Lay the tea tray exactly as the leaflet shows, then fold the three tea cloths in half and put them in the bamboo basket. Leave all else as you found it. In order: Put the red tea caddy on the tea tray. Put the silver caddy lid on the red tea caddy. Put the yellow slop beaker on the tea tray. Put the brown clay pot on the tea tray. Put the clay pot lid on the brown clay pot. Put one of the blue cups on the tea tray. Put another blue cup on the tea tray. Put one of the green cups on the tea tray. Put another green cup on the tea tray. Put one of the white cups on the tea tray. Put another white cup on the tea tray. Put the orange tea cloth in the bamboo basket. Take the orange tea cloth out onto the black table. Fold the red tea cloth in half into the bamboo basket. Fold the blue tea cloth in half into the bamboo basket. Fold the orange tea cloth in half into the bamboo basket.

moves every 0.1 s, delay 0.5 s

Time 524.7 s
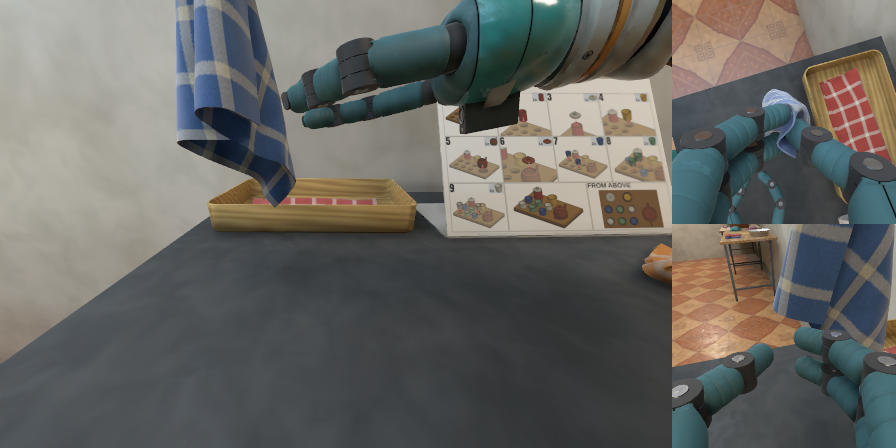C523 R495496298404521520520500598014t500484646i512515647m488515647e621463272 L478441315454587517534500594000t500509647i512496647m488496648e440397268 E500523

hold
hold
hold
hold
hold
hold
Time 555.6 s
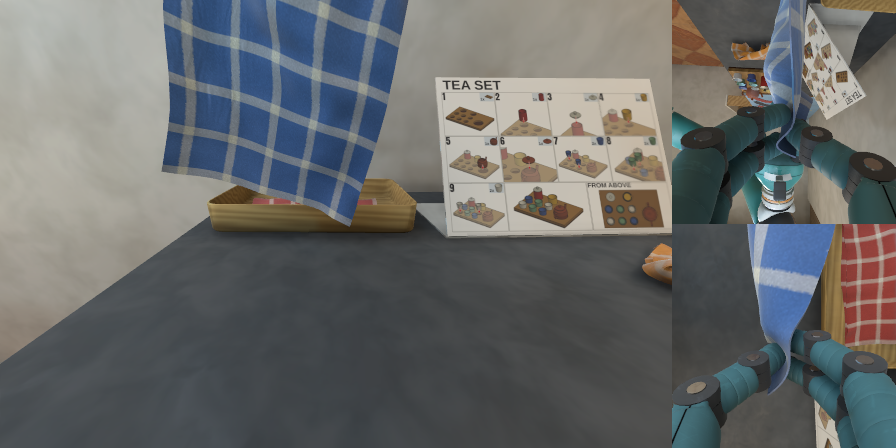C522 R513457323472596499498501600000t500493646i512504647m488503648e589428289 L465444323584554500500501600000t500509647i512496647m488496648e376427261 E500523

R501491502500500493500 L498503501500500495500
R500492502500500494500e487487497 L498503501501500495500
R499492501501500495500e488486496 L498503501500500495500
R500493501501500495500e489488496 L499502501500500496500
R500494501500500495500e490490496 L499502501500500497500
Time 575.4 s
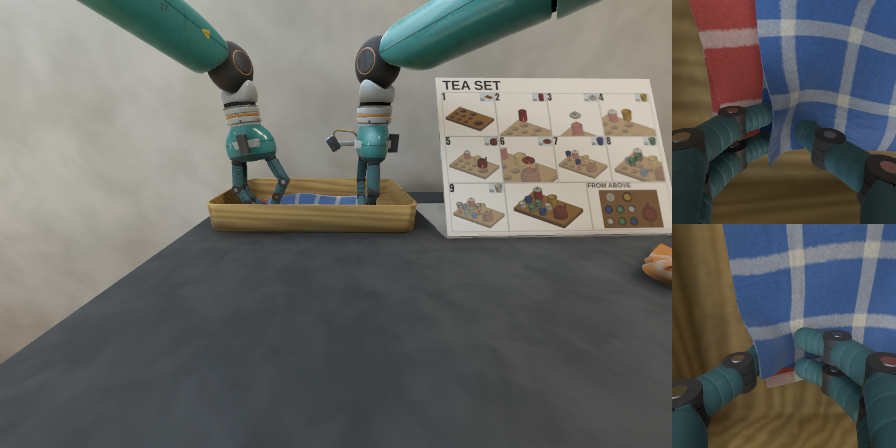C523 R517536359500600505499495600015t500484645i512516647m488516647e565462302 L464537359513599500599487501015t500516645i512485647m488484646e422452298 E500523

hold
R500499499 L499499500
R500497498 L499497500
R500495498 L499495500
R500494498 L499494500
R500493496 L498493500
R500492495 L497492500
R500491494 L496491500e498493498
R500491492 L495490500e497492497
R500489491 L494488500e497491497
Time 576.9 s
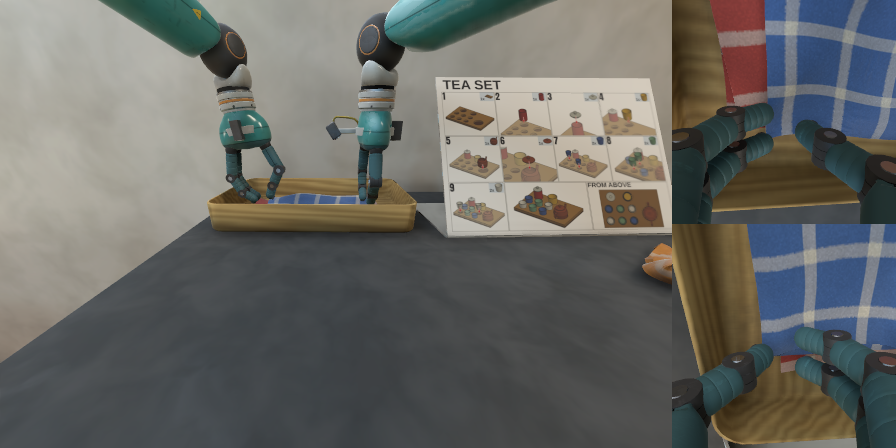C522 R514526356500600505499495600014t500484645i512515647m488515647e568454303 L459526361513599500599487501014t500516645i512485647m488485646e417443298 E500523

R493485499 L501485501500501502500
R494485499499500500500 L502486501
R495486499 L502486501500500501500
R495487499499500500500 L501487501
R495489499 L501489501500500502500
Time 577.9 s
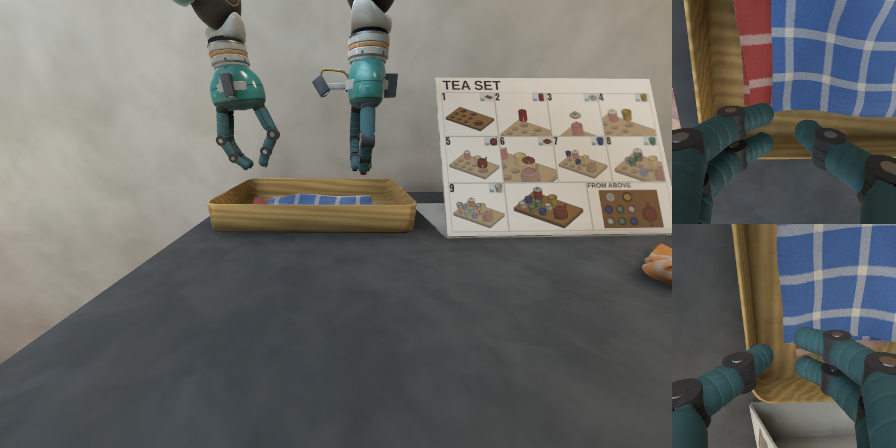C523 R511514351500600502500498600014t500484645i512515647m488515647e566449300 L461514360510599500599490500014t500516645i512485647m488485646e421440295 E500523

R498494500 L501494501
R498495500 L500495500
L500497500500500501500
hold
R500500500
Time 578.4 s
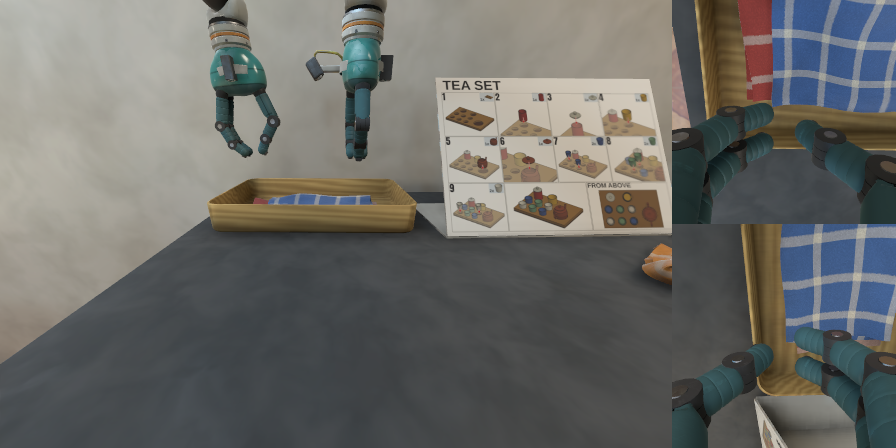C522 R507505352500600501499499600014t500484645i512515647m488515647e561444302 L459505362508600500600492501014t500516645i512485647m488485646e420434296 E500523

hold
E498500
E482500
E453500
E419500
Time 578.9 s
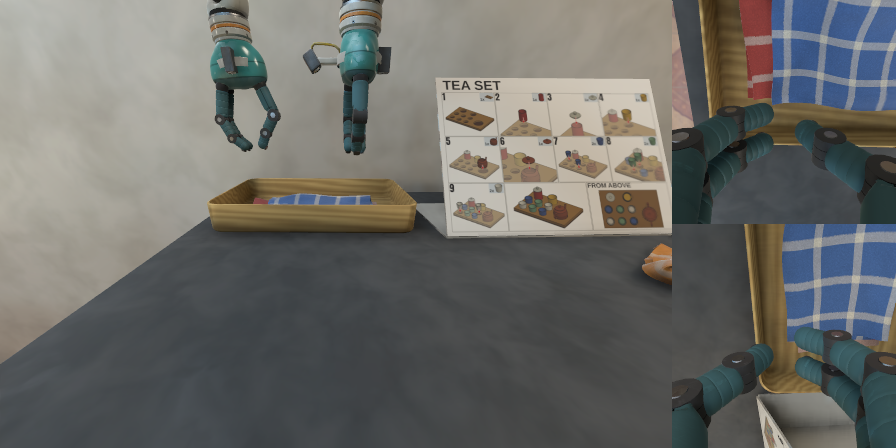C523 R509507351500600500500500600014t500484645i512515647m488515647e563447300 L462507361507600500600493500014t500516645i512485647m488485646e423437295 E500523

E392500
E381500
E386500
E409500
E444500
hold
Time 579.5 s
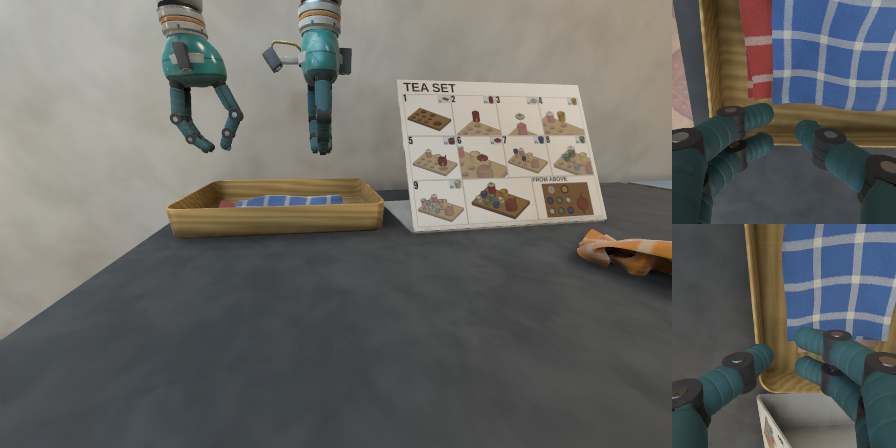C523 R495507351500600500488500599014t500484645i512515647m488515647e555447307 L448507356507600501599493512014t500516645i512485647m488485646e417437286 E487523

hold
hold
hold
hold
hold
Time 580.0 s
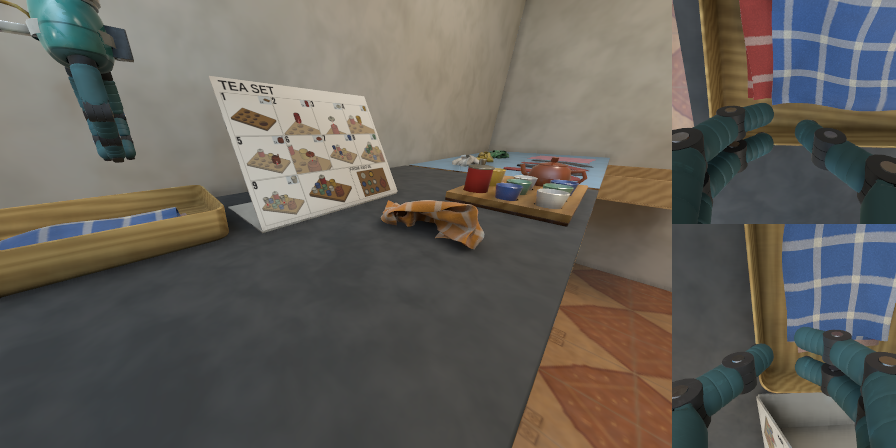C523 R429506329500600500436500577014t500484645i512515647m488515647e503446325 L386506307506600504577493564014t500516645i512485647m488485646e398436232 E458523

R504499499
R509498497
R513497496
R517496495
R521495494e519490510
R525495493e524489511
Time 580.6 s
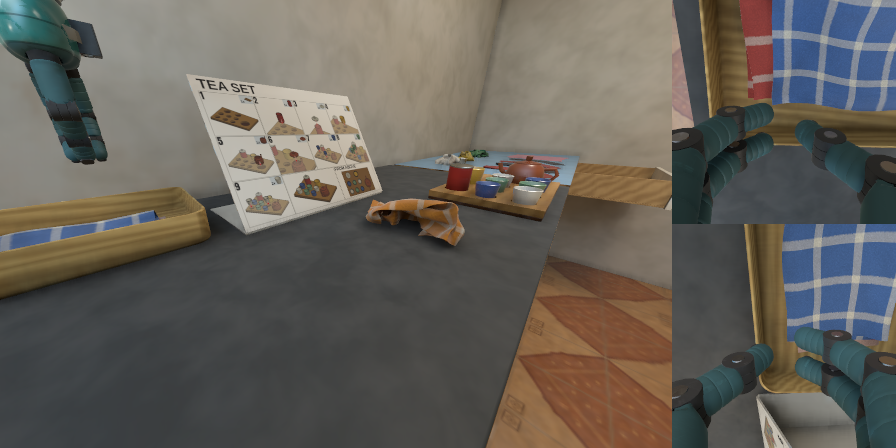C523 R423506325500600500431500573014t500484645i512515647m488515647e498446325 L381506300505600505573493568014t500516645i512485647m488485646e398436226 E457523

R530494492e527490512
R534493491
R536495493
R538494496
R540495499
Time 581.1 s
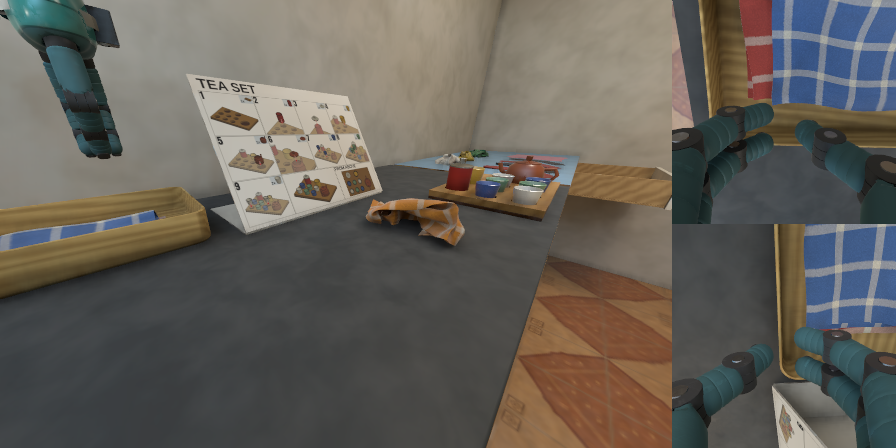C523 R434504322500600500431499573014t500484645i512515647m488515647e508442331 L382506300505600505573493568014t500516645i512485647m488485646e398436226 E457523

R540497503
R539499508
R538500511e538498505
R537501513e539498503
R537502514e539499501
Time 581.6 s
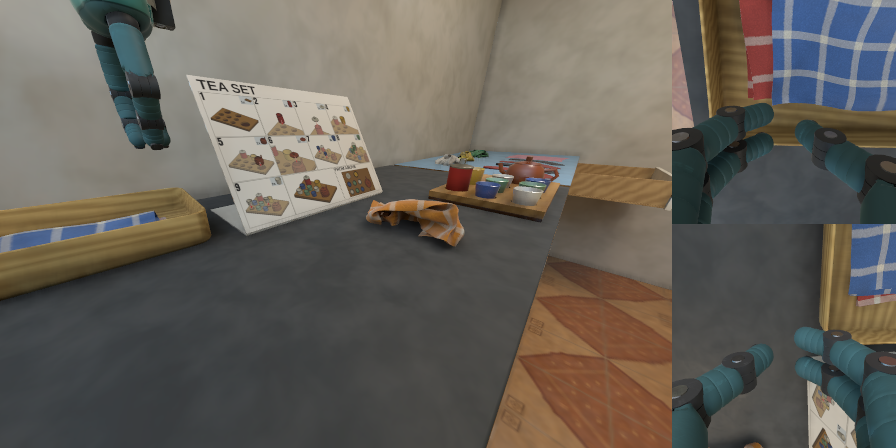C523 R456499315499600500431499573014t500484645i512515647m488515647e528436334 L383505296505600505573493568014t500516645i512485647m488485646e400435222 E457523

R537501515e540502500
R537502515e539504498
R536502515e537504496
R535502514e537503494
R533501513
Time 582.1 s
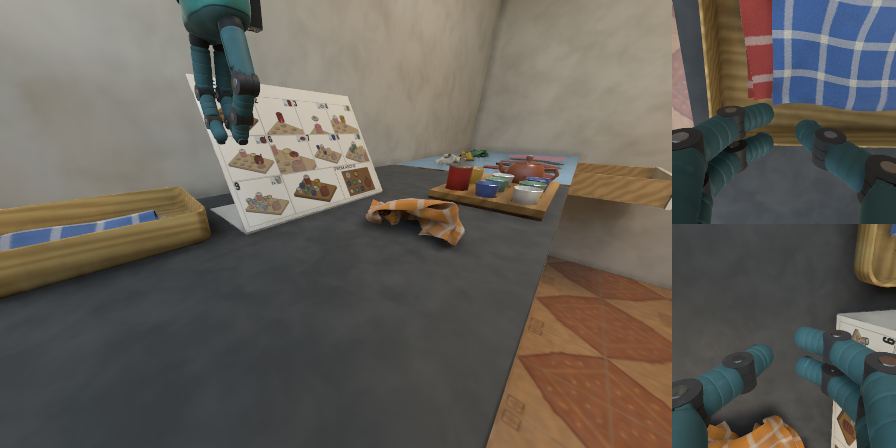C523 R475500324499600500431500573014t500484645i512515647m488515647e548437340 L381506300505600505573493568014t500516645i512485647m488485646e398436226 E457523

R530501512
R527501511
R524501510
R521501509
R519501508
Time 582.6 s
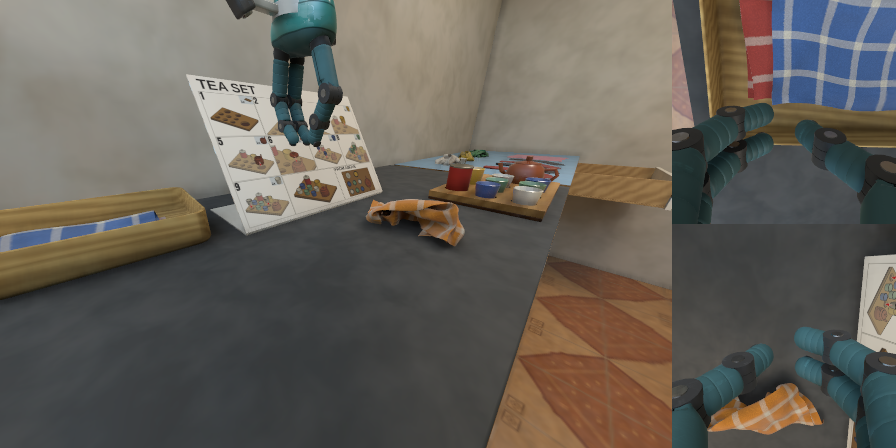C523 R497500329499600500431500573014t500484645i512515647m488515647e571437334 L383504296505600505573493568014t500516645i512485647m488485646e400434222 E457523

R516501507
R514500505
R510500504
R507501503
R504501502
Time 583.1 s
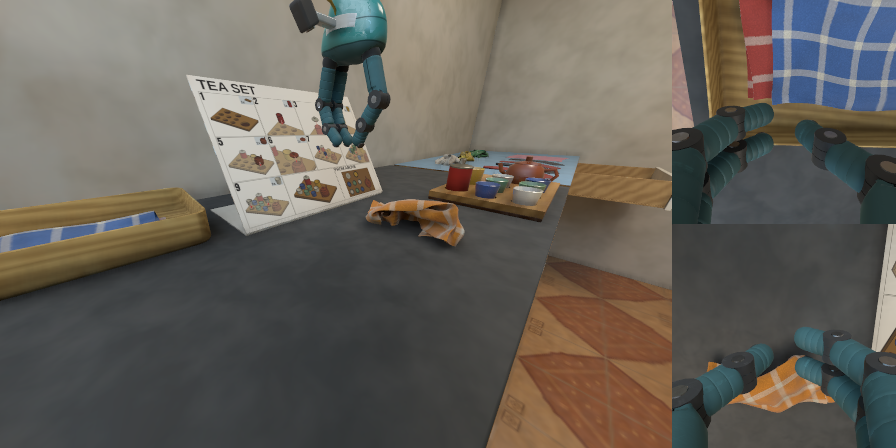C523 R510501334500600500431500573014t500484645i512515647m488515647e584439329 L383504296505600505573493568014t500516645i512485647m488485646e400434222 E457523

hold
hold
hold
R501500503
R503500507
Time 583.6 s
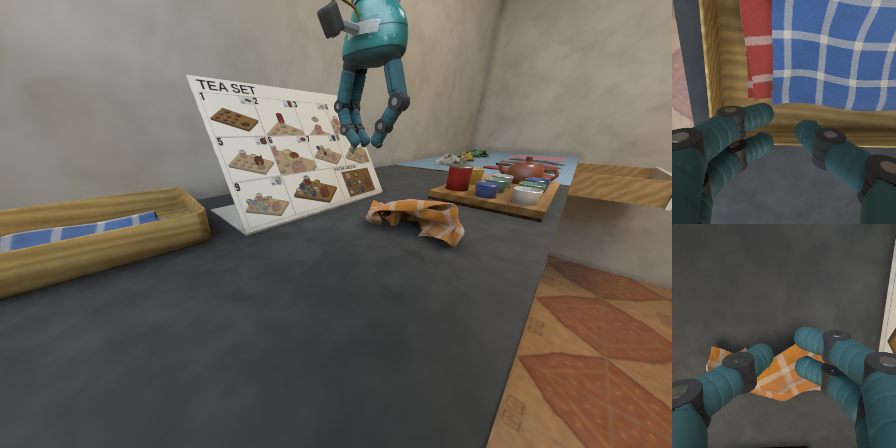C523 R515501336500600500431500573014t500484645i512515647m488515647e589440327 L383504296505600505573493568014t500516645i512485647m488485646e400434222 E457523

R505501511
R506502514
R508502518
R509502521
R510503523
R511503525
R511503525
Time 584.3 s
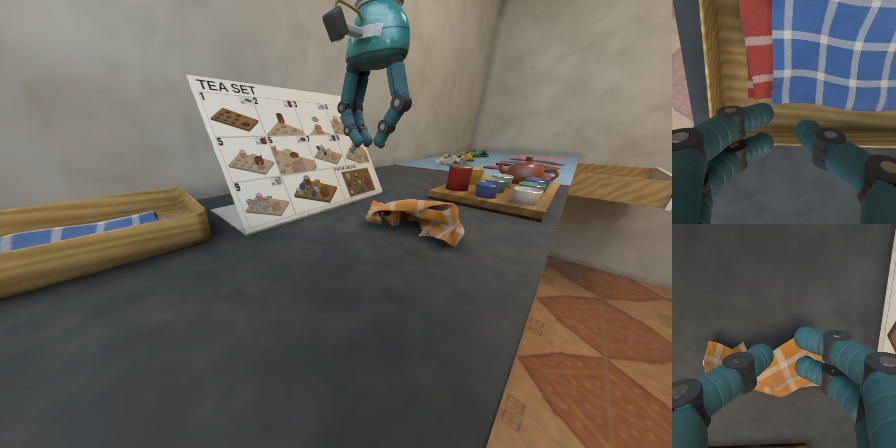C523 R517501340500600500431500573014t500484645i512515647m488515647e590440326 L383504296505600505573493568014t500516645i512485647m488485646e400434222 E457523

R511503524
R509502522501501500500
R509502520
R508502518
R507502516
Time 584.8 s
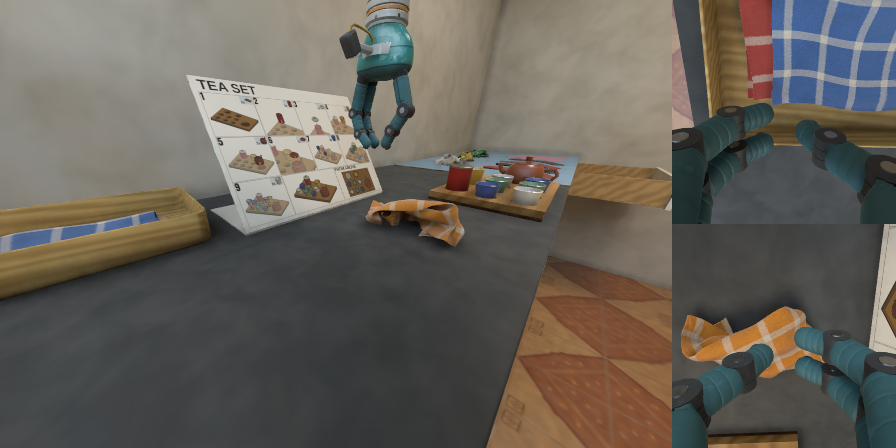C523 R522503352500600499431500573014t500484645i512515647m488515647e592441325 L383504296505600505573493568014t500516645i512485647m488485646e400434222 E457523

R505502513
R505501511
R504501509
R503501507
hold
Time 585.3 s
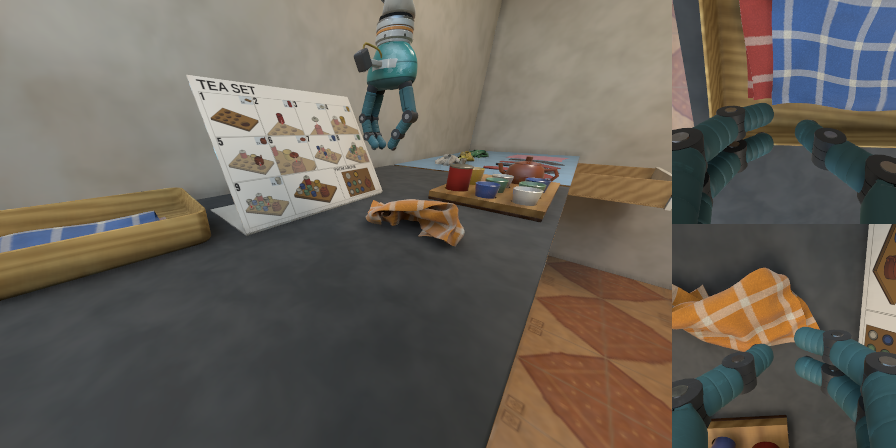C523 R527504363500600500432500573014t500484645i512515647m488515647e591442326 L383504296505600505573493568014t500516645i512485647m488485646e400434222 E457523

hold
hold
R499501501500502500500t500498500i500502500m500502500
R499503503500504500500
R499506504500507500500
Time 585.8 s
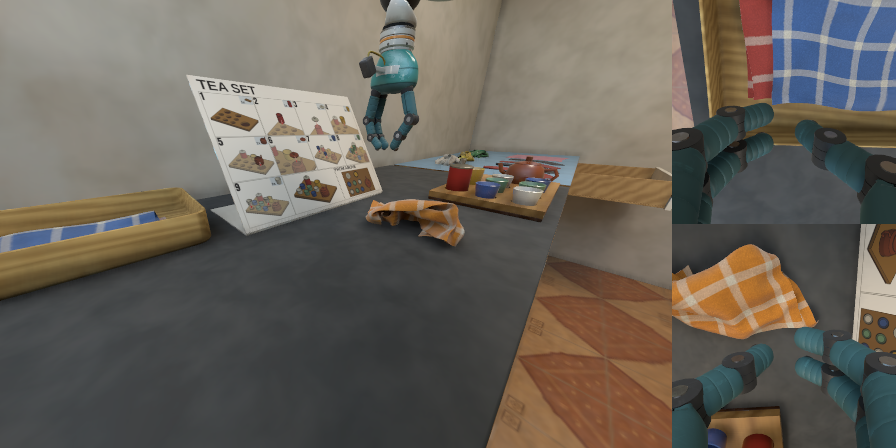C523 R529504368500600500432500573014t500484645i512515647m488515647e591442326 L383504296505600505573493568014t500516645i512485647m488485646e400434222 E457523

R498508505500509500500
R498510506500511500500
R498512506500513500500
R497513507500514500500
R497513508500515500500
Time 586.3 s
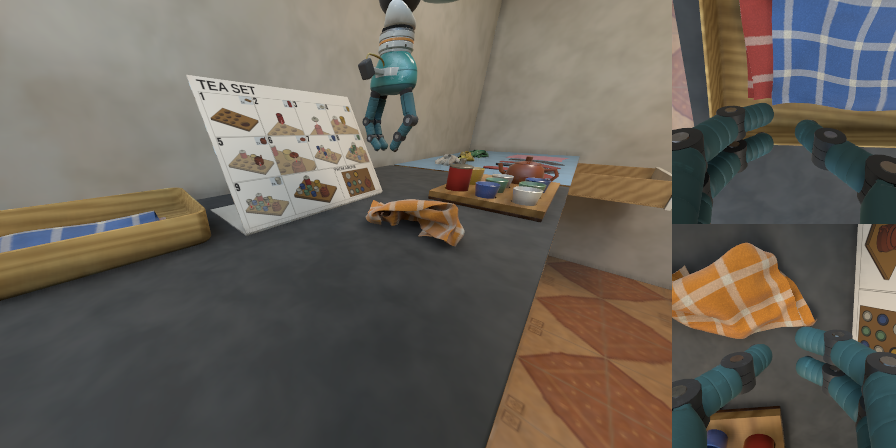C523 R529505369500600500435500576017t500482645i512517647m488516647e590442327 L383504296505600505573493568014t500516645i512485647m488485646e400434222 E457523

R497514509500516500500e492500504
R497514509500516500500
R497513508500516500500
R498514507500516500500
R497513507500515500500
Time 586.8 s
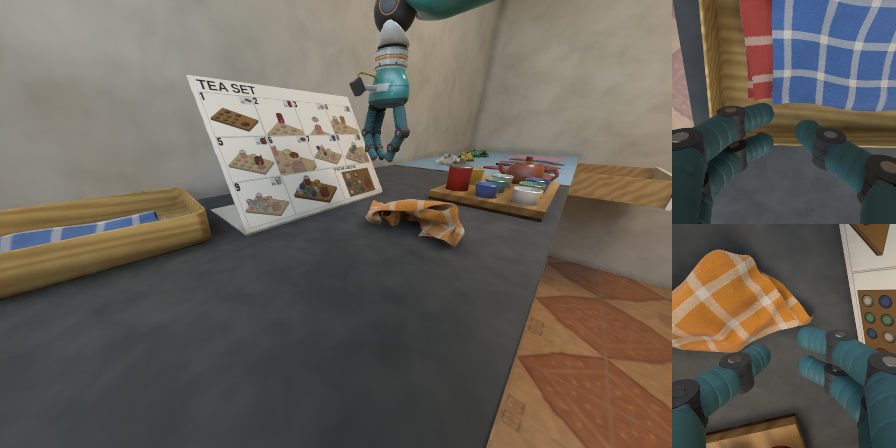C523 R528512373500600500455500589018t500482645i512517647m488517647e587444329 L383504296505600505573493568014t500516645i512485647m488485646e400434222 E457523

R498513505500513500500
R499515505501508500500
R499516504
R499515503
R500514502
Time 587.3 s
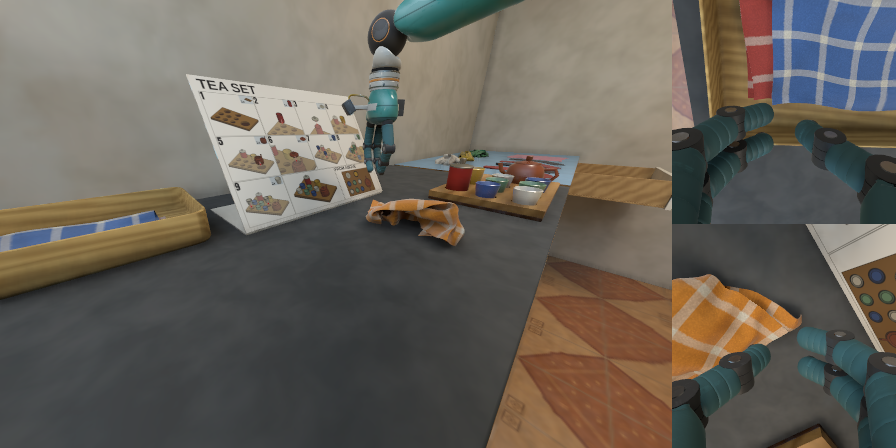C523 R526519377500600500484500599018t500482645i512517647m488517647e582445332 L383504296505600505573493568014t500516645i512485647m488485646e400434222 E457523

R500512501
R500510500
R500507500
R500505500
hold
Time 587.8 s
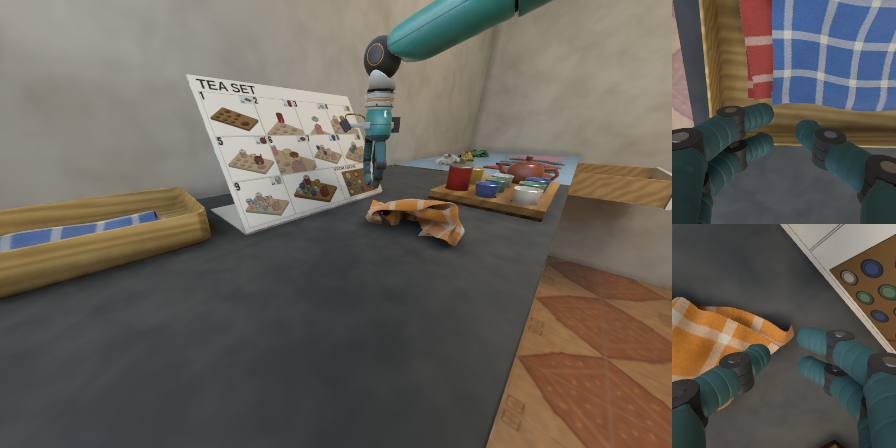C523 R526527379501600500494500600018t500482645i512517647m488517647e580447334 L383504296505600505573493568014t500516645i512485647m488485646e400434222 E457523

hold
R500500500
hold
R500499500t500496500i500504500m500504500
R500496500t500488500i500512500m500512500
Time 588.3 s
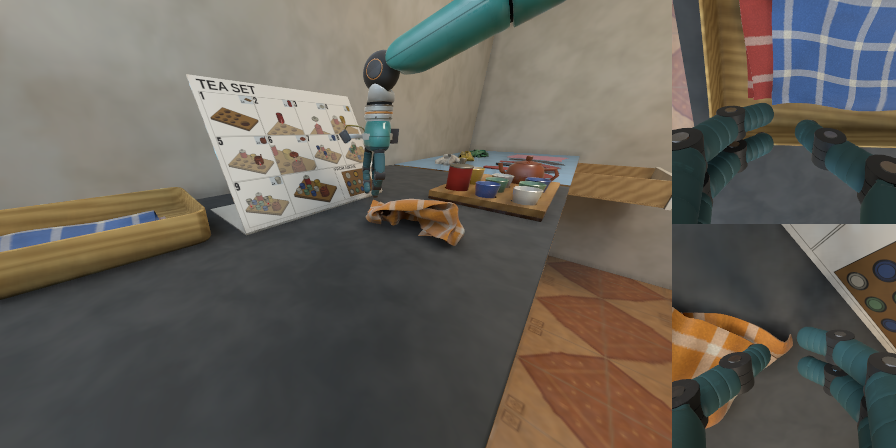C523 R526532380501600500494500600018t500482645i512517647m488517647e579448334 L383504296505600505573493568014t500516645i512485647m488485646e400434222 E457523

R500492499t500488500i500512500m500512500
R500488498500499501500t500491500
R501484497500498501500
R502480495499498500500
R503478492499497500500
R507481485500495500500
R512484478500493500500
